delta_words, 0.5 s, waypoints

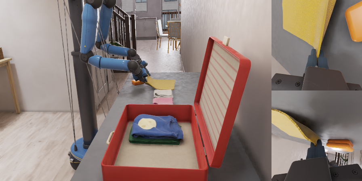R 46 513 1715, 37 66 66, -91 39 12, 3. L 81 530 1925, 57 82 -6, -81 58 10, 7. Base. Camera 574, -1 32 95, 100 4 0

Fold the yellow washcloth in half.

R right 14 up 27 near 2 tipleft 2 close 2 L right 12 up 28 near 3 tipleft 6 close 7 B500500500
